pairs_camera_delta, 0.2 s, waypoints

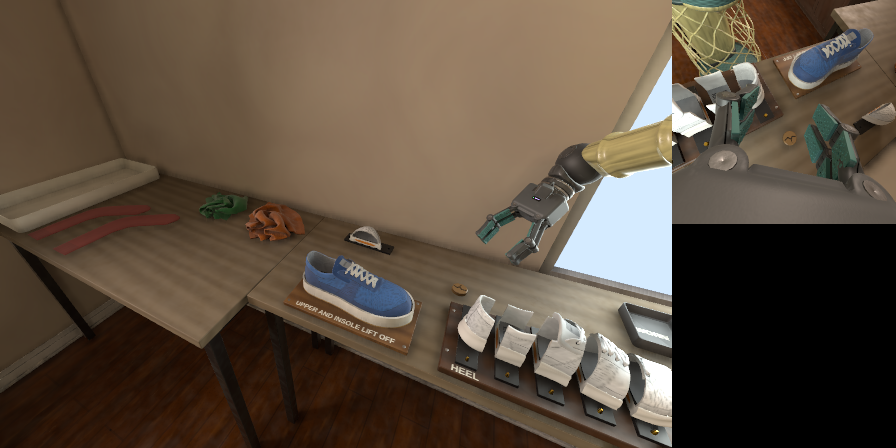R 368 46 631, -65 74 17, -37 -50 78, 71. Camera 564, 0 -84 -55

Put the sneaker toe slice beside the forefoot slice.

position x=-39 y=-12 z=+43 rotation rx=+0.5 ry=+7.5 rz=+4.9
